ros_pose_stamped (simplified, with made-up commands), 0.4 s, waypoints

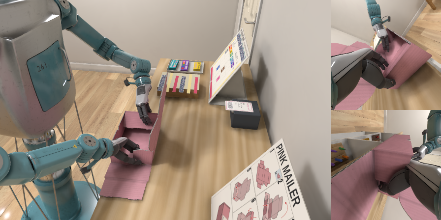R 453 -97 821, 77 6 -64, -6 100 2, 11, tips 16 32 123, 21 70 129, 4 45 125. L 448 98 860, 34 -13 -93, -4 99 -15, 45, tips 14 -16 124, 21 -76 125, 4 -75 125. Base. Camera 647 -760 1489, -12 82 -56, 99 15 1
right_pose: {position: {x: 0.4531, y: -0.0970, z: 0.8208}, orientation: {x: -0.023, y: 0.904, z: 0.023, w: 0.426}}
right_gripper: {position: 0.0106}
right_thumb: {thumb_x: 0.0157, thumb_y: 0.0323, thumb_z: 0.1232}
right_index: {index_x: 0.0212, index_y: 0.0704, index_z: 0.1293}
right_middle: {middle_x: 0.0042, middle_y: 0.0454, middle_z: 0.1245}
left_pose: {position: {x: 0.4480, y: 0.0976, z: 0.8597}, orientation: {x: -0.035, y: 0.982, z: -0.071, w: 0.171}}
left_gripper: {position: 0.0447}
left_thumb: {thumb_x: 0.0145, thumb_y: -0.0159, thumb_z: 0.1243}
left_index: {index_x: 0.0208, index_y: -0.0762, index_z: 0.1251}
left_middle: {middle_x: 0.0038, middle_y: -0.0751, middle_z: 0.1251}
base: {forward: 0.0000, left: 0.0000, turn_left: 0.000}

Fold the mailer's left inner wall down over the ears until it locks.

right_pose: {position: {x: 0.4496, y: -0.1006, z: 0.8063}, orientation: {x: -0.030, y: 0.906, z: 0.015, w: 0.423}}
right_gripper: {position: 0.0000}
right_thumb: {thumb_x: 0.0168, thumb_y: 0.0395, thumb_z: 0.1213}
right_index: {index_x: 0.0264, index_y: 0.0764, index_z: 0.1293}
right_middle: {middle_x: 0.0049, middle_y: 0.0402, middle_z: 0.1223}
left_pose: {position: {x: 0.4491, y: 0.0967, z: 0.8536}, orientation: {x: -0.032, y: 0.983, z: -0.039, w: 0.175}}
left_gripper: {position: 0.0271}
left_thumb: {thumb_x: 0.0161, thumb_y: -0.0269, thumb_z: 0.1231}
left_index: {index_x: 0.0207, index_y: -0.0712, index_z: 0.1251}
left_middle: {middle_x: 0.0038, middle_y: -0.0739, middle_z: 0.1251}
base: {forward: -0.0004, left: 0.0000, turn_left: 0.000}
